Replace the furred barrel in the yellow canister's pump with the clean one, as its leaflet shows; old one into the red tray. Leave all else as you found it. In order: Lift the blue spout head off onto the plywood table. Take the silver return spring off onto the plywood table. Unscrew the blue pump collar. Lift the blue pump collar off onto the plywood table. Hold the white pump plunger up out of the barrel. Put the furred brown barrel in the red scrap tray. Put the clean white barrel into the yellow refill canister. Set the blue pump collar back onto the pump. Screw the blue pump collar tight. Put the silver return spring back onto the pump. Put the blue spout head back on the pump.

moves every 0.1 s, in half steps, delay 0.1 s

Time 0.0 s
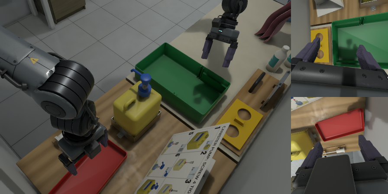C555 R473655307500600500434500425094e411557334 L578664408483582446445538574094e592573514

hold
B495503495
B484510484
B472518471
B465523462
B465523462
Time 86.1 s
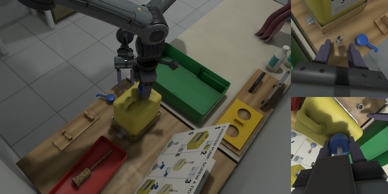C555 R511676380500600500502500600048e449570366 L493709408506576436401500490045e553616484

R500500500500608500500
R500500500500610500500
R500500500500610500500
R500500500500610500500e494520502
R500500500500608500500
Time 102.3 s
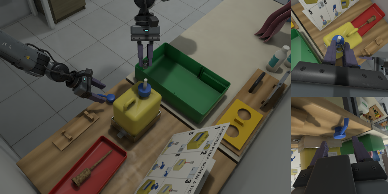C555 R470708397571570508489500599064e387595373 L510652389506576436400500491020e562612488

hold
hold
hold
R502502500
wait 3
R506508500 L501500492
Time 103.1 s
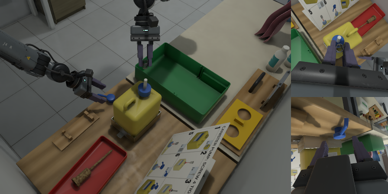C555 R470709397571570508489500599064e387595373 L510652389506576436400500491020e562612488

R514516501 L503500482
R526524504500498500500 L504500470
R532530504 L505502464
R534532504 L504508466
R528528504 L504514472
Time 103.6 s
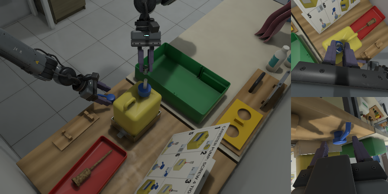C555 R477716398571570509488500599064e394601374 L511653381506576436400500491020e561610483

R520520503 L501524484
R510512501500500500460 L498530494
R504506500500500500460 L498536500
R502500500500500500460 L500542500
R500498500500500500460 L502542500
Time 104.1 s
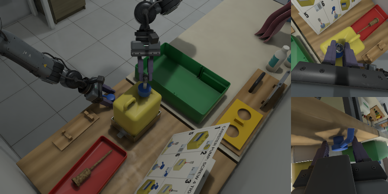C555 R480719398571569509488500599046e397604375 L511662379506576436400500491020e561609483

R500500498500500500460 L500536500
R500500500500500500490 L500528500
R500500500500500500490 L500518502500500500517
R500500500500500500490
L500502500
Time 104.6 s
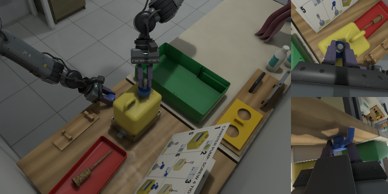C555 R480719398571569509488500599036e397604375 L511668379506576436400500491020e561609483

hold
hold
hold
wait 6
R500484500 L499488510
R500466500 L500476522500500500540
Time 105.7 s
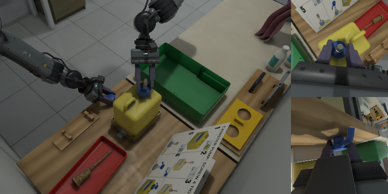C555 R480718398571569509488500599036e397604375 L511668379506576436400500491037e561609483

R500440500 L503468540500500500540
R500416500 L508464559500500500540
R500400500 L514472579502500500540e529508564
R502394500 L519484592502500500540e534506579
R506392496500502500500 L523494594500500500534e538496581
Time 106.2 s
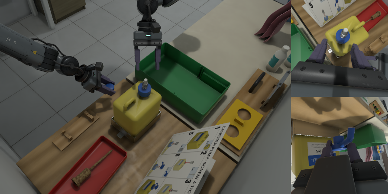C555 R480694398571570508488500599036e386588370 L514660397506576436400500491074e568610498

R515396491500508500500 L524498586
R529404482500516500500 L517500565
R544410473500524500500e495466492 L511502543
R557418464500532498500 L507502519
R563422458500536498500 L502500504
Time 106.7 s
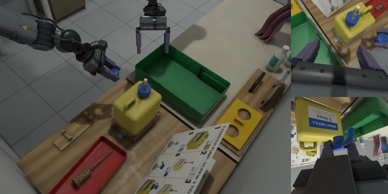C555 R489668392572569495507500600036e381577369 L519659412506576436400500491094e575608511

R561428460500536500500
R555436464500532500500
R542452473500524500500
R527470482500514500500
R513486491500508500500 L500500500
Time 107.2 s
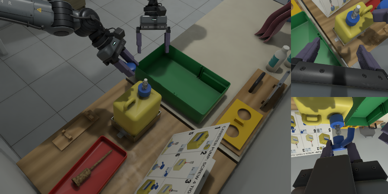C555 R502653384568569477532500595036e389575365 L518659412506576436400500491094e575608511

hold
hold
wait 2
R506500498
R514500495
R525500490
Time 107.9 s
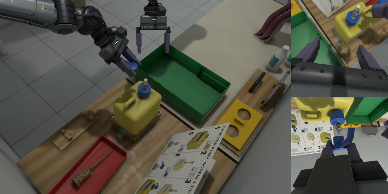C555 R504652383568569476533500594036e391575364 L518659413506576436400500491094e575608511

R535498488e537496489
R539500487
R537504487
R527510492
R518516495
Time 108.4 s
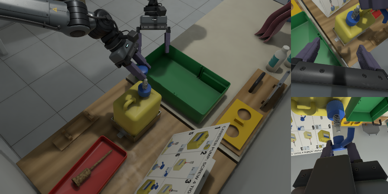C555 R512653380568569476533500594036e399575362 L518659412506576436400500491094e575608511

R508522499
R502524498
R498524500
R498524500
R498524502
